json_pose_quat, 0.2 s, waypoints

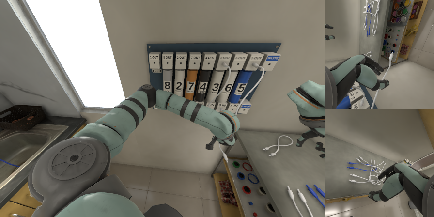R 555 -192 1164, 4 0 -100, -14 -99 0, 27, tips 13 12 104, 13 66 106, 6 37 62. L 479 66 1074, 36 46 -81, -42 86 30, 25, tips 13 -20 105, 18 -58 105, 3 -59 106. Base. Head 40 36. Camera 76 56 1508, 60 52 -61, 64 -77 -2
{"right": {"position": [0.555, -0.192, 1.164], "rotation": [0.000, 0.998, -0.068, 0.018], "gripper": 0.027, "thumb": [0.013, 0.012, 0.104], "index": [0.013, 0.066, 0.106], "middle": [0.006, 0.037, 0.062]}, "left": {"position": [0.479, 0.066, 1.074], "rotation": [0.228, -0.173, 0.937, 0.203], "gripper": 0.025, "thumb": [0.013, -0.020, 0.105], "index": [0.018, -0.058, 0.105], "middle": [0.003, -0.059, 0.106]}, "base": [0.000, 0.000, 0.000], "head": [0.698, 0.629]}

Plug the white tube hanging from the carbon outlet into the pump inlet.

{"right": {"position": [0.554, -0.191, 1.165]}, "left": {"position": [0.458, 0.044, 1.069], "rotation": [0.240, -0.236, 0.934, 0.122], "thumb": [0.013, -0.021, 0.104], "middle": [0.003, -0.059, 0.105]}, "head": [0.698, 0.631]}
